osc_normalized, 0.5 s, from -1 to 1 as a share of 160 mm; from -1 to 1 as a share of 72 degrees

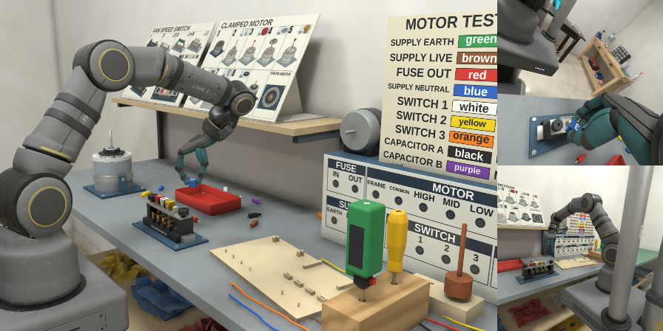R 439 104 154, 0 0 -100, -65 76 0, 13, tips 12 26 104, 19 52 105, 5 51 105. Base. Camera -135 -810 442, 61 76 -23, 78 -63 0

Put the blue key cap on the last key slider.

[-0.088, 0.210, -0.169, -0.001, -0.004, 0.463, 1.00, 0.000, 0.000, 0.000, 0.000, 0.000, 0.000, 0.000, 0.000, 0.000, 0.000, 0.000, 0.000]
